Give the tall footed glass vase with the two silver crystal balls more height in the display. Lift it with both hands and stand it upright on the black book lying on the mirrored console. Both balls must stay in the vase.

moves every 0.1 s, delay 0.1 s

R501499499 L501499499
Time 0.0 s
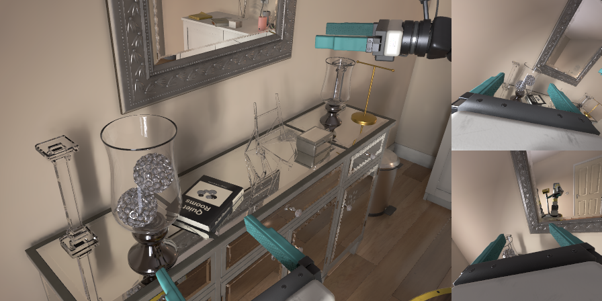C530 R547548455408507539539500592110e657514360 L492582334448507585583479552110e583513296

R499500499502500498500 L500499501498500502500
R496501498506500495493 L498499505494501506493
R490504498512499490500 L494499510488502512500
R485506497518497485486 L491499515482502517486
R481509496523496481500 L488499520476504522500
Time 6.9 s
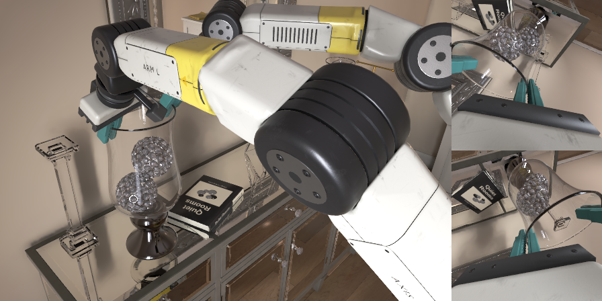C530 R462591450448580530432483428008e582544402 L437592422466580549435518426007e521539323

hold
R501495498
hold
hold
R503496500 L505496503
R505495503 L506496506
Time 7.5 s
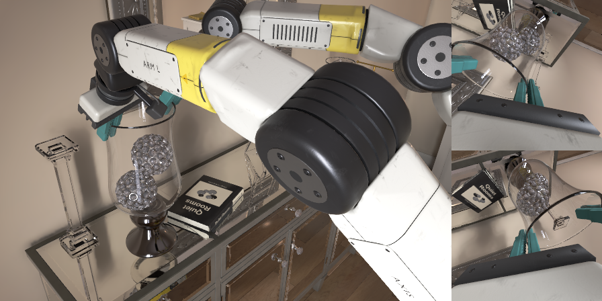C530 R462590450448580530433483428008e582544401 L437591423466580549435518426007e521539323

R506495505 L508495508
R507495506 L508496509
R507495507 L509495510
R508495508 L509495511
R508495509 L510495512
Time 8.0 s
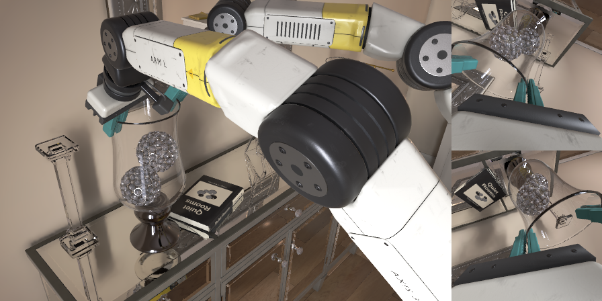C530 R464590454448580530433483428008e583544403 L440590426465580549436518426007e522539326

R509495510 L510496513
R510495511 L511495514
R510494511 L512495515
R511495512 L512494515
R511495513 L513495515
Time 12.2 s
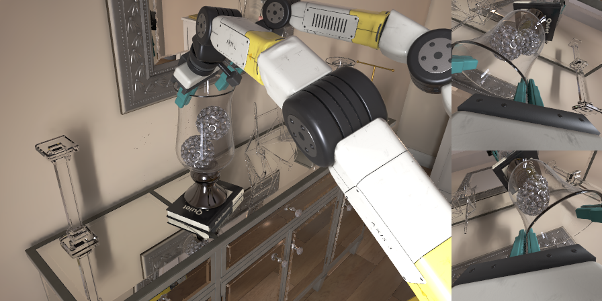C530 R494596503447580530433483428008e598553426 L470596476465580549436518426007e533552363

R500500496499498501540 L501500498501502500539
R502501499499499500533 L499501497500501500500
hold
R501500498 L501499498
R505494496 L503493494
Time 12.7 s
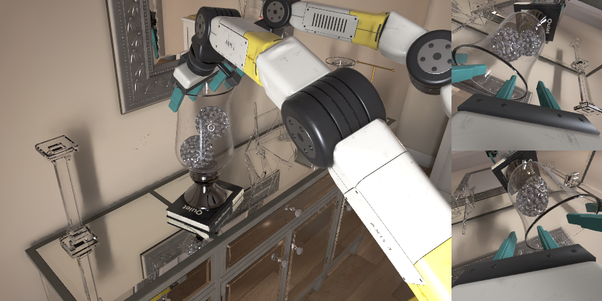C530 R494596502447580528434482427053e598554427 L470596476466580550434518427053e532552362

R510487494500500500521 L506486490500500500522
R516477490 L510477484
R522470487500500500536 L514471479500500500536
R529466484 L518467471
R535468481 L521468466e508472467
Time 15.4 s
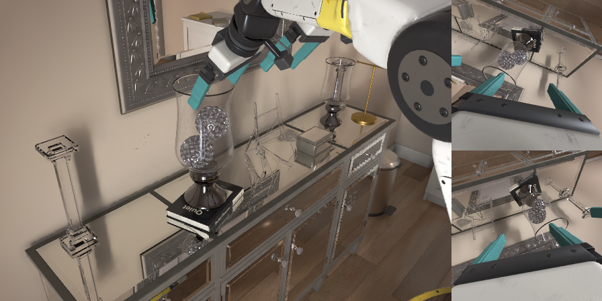C530 R530575483447580528434481427110e633525405 L491575441466580550434518427110e548522325

done
